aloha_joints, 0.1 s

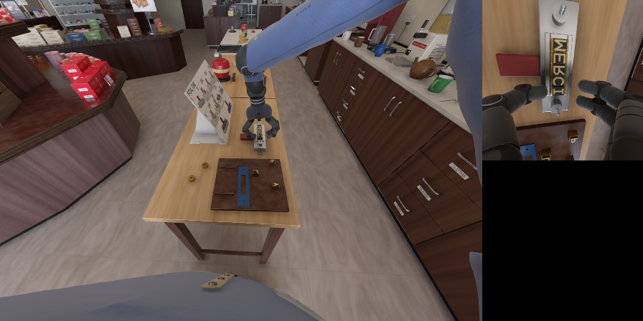R joints 121 -3 -127 92 -62 28 -104, 757 102 864, 3 -18 -98, 23 -96 18, 48, tips 0 -36 159, 15 34 161, -15 34 161. Torso joints 554. Camera 133 21 1369, 65 19 -74, 28 -96 0
[2.108, -0.050, -2.218, 1.610, -1.082, 0.484, -1.809, 0.32, 0.000, -0.036, 0.159, 0.015, 0.034, 0.161, -0.015, 0.034, 0.161, 0.554]

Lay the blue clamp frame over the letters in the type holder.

[2.113, -0.048, -2.215, 1.611, -1.085, 0.489, -1.811, 0.33, 0.000, -0.037, 0.161, 0.015, 0.036, 0.163, -0.015, 0.036, 0.163, 0.555]
